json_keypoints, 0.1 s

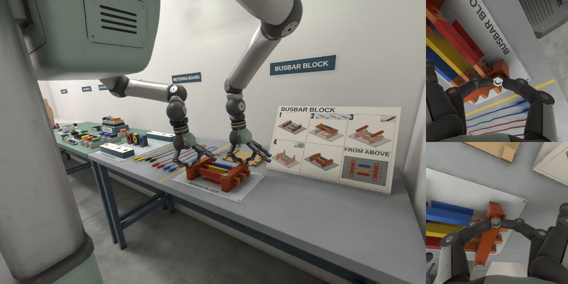R 524 -86 65, 5 -11 -99, 38 -92 12, 14, tips 0 -18 129, 23 103 129, 0 14 131, -23 99 132. L 384 94 65, 10 -8 -99, -75 65 -13, 14, tips 0 18 129, 23 -102 129, 0 -13 131, -23 -102 129. Base. Camera -135 -450 387, 75 60 -29, 61 -79 -7
{"right": {"points": [517.5, -72.1, 183.9, 517.1, -70.3, 62.7, 530.1, -101.3, 66.9], "thumb": [0.0, -17.8, 129.1], "index": [23.0, 102.6, 128.8], "middle": [0.0, 13.8, 130.9], "ring": [-23.0, 99.3, 132.1]}, "left": {"points": [372.1, 103.9, 183.7, 371.8, 105.0, 62.6, 396.9, 83.1, 67.0], "thumb": [0.0, 17.9, 129.1], "index": [23.0, -102.3, 129.0], "middle": [0.0, -13.4, 131.0], "ring": [-23.0, -102.4, 129.1]}, "base": [0.0, 0.0, 0.000]}

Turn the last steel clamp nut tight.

{"right": {"points": [518.8, -71.6, 183.9, 521.2, -76.0, 63.6, 526.3, -95.2, 66.1], "thumb": [0.0, -15.2, 127.1], "index": [23.0, 100.1, 130.8], "middle": [0.0, 8.0, 127.4], "ring": [-23.0, 101.4, 130.1]}, "left": {"points": [373.8, 105.5, 183.7, 378.0, 101.5, 63.4, 391.0, 86.5, 66.0], "thumb": [0.0, 15.0, 127.1], "index": [23.0, -100.8, 130.5], "middle": [0.0, -7.9, 127.5], "ring": [-23.0, -100.5, 131.1]}, "base": [0.0, 0.1, 0.000]}
